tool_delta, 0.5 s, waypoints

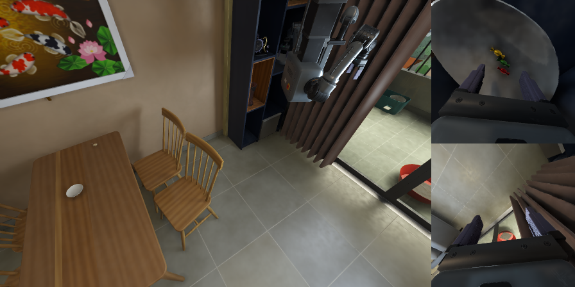R 1012 646 1307, 0 100 0, 4 0 100, 94. L 752 825 2146, 0 100 0, -88 0 48, 76. Base. Camera 1950, -1 73 69, 100 2 0

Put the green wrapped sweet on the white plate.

R500500500 L497502554499500498476 B500500500
